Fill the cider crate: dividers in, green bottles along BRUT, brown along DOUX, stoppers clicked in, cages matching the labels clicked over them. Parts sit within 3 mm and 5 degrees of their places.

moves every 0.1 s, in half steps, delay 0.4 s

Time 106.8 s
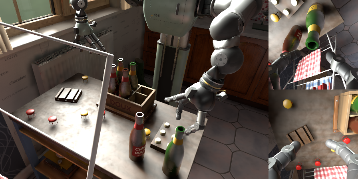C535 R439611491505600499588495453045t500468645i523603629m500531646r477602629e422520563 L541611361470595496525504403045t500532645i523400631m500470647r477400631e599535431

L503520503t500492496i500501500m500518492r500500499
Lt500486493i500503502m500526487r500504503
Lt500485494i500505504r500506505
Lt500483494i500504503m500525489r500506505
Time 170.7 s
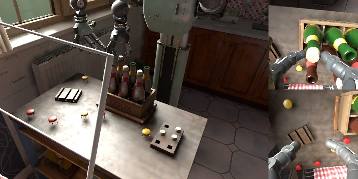C535 R439611492505600499588495454045t500468645i523612619m500531646r477602629e422520564 L485612480501600500588499452024t500522645i523422645m500480647r477436650e552515459

Ri500505494 L499464504t500504500i500484489m500496500r500469482
Ri500503495 L488456509502502507500i500489491r500462472
Ri500502497 L474464514505502515500i500493494r500464470
Ri500500499 L464474519510504520500r500466470
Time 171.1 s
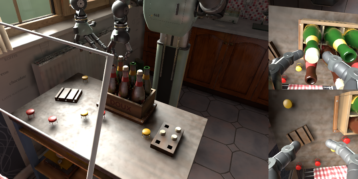C535 R439610492505600498588495454045t500468645i523613618m500531646r477602629e422520564 L485612480501600500588499453036t500527645i523413641m500473647r477428648e552515458

Ri500499501 L459480521510504525500r500467468
Ri500497503 L461484520507504522500r500466466
Ri500496504 L469484517i500499499r500464463
Ri500495505 L473484516r500461459
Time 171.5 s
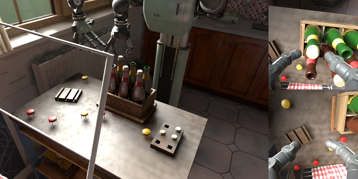C535 R438609492510599496588490454045t500468645i523613617m500531646r477602629e421521566 L485608481500600502589501454041t500530645i523400631m500471647r477415642e554514458

Ri500495504 L474486514
Ri500496503 L472488513499508508500r500461457
Ri500497502 L473484512r500463457
Ri500497502 L477482511t500498500r500465459
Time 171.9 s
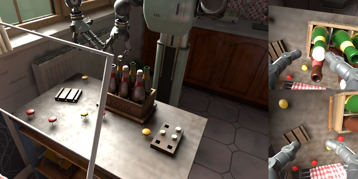C535 R438608492514599495588485455045t500468645i523608623m500531646r477602629e421522569 L482609482491599507589511456041t500530645i523398629m500471647r477416643e557517453

Ri500496502 L477480511r500467462
Ri500496501 L476480513t500498500r500468462
Ri500497501 Lt500498500r500469463
Ri500502495 Lr500469464
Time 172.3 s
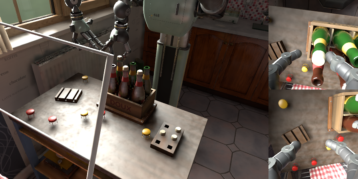C535 R438608492515599494588484455045t500468645i523603629m500531646r477602629e421522569 L482611483492599507589511456043t500532645i523398629m500471647r477408638e556518453

Ri500503496 Lt500498501r500469465
Ri500507493 Lr500470465
L477472511500508513500t500497501
L480462510501508515500r500470466
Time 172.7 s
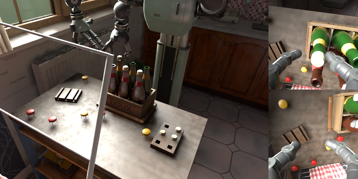C535 R438608492515599494588484455045t500468645i523601629m500531646r477602629e421522569 L482612483492599507589510456042t500531645i523398629m500471647r477407637e556519453

L480452510500508517500r500470466
Ri500506494 L474446512500510517500
L471442515498510516500r500470466
L467440516498510518500t500498499
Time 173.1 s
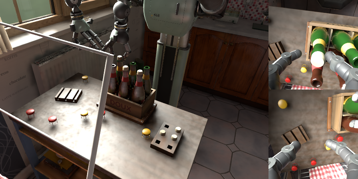C535 R438607492515599494588484455045t500468645i523601630m500531646r477602629e421522569 L482612483493600507589509455042t500531645i523398629m500471647r477406636e555519454

Ri500500499 L464438517500510519500e509470512
L464438517t500499499
Ri500496503 L465444515498512516500r500460459
L467452516498512516500t500502500r500458458
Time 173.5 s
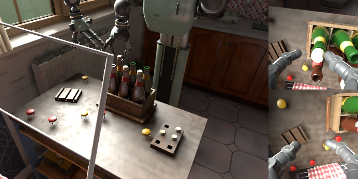C535 R438607492517598493588482456045t500468645i523606625m500531646r477602629e421523570 L482609482491599507589511455041t500529646i523398629m500471647r477413641e557517453

Ri500494506 Lr500457458
Ri500493507
Ri500491509 Lr500458459
R516524502i500487513 Lr500457459
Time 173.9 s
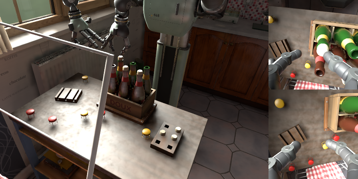C535 R437606492520598491587478457045t500468645i523611620m500531646r477602629e420524571 L481604483489599507588513454039t500528645i523398629m500471647r477420646e558514454

R506516506i500485515 Lr500458460
R497510509i500483516 Lr500458460
R490506511i500482517
R484506509i500480518 Lr500463463
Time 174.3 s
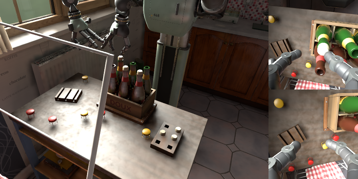C535 R437607492521597491587477457045t500468645i523613618m500531646r477602629e420524572 L481603483488599508588514454041t500530645i523398629m500471647r477421646e559514453

R480506508i500478519 Lr500467465
R476506508i500477520 Lr500471468
R471494505i500480512 Lr500484478
R458488498i500496502 Lr500499498
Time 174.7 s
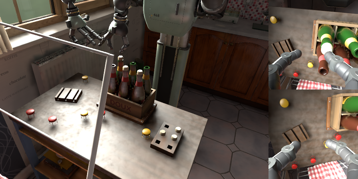C535 R434603493518598492588480456045t500468645i523612619m500531646r477602629e420523573 L479603484488599508587515453041t500530645i523398629m500471647r477410639e558514455

R443496493i500508495 Lr500506507
R433510487i500513492e503498473 Lr500508509
R433526479i500510494e503502463
R445532476i500506495e501508460 Lr500504504
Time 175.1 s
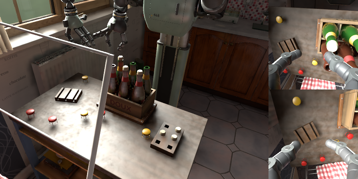C535 R427603494507600498588493454045t500468645i523587640m500531646r477602629e422520569 L477599485484598508585518450041t500530645i523398629m500471647r477387618e559512455

R461530478i500504496
R479520486
hold
Ri500501500 Lr500499499
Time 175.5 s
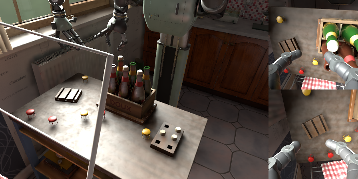C535 R412607491505600499588495453045t500468645i523599632m500531646r477602629e422520564 L476599485483598508585518450041t500530645i523398629m500471647r477396628e559512455

hold
R502498501
Ri500499500 L507504498499500497500
L512514496498500495500
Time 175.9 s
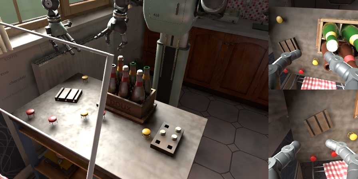C535 R408611488505600499588495453045t500468645i523602629m500531646r477602629e422522560 L477599485483598508585518450041t500530645i523398629m500471647r477398630e559512455

Ri500501499 L512522496496500494500
Ri500504496 L509528499
Ri500504496 L504528501
L504524501
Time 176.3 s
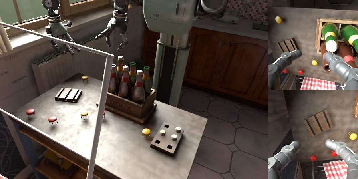C535 R408611488505600499588495453045t500468645i523601630m500531646r477602629e422522560 L477600484484599507585517450041t500530645i523398629m500471647r477398630e559512455

Ri500504497 L504520501
L504522501
Ri500503497 L502524501
Ri500500499 L502520501502500501500t500504502
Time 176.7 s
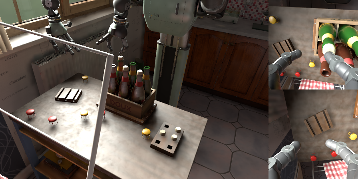C535 R408611488505600499588495453045t500468645i523600631m500531646r477602629e422522560 L478606484486599505585514450041t500529645i523398629m500471647r477398630e557515455

L501520503t500506503
Lt500507503
Lt500508504
Ri500499501 L501512503t500509504
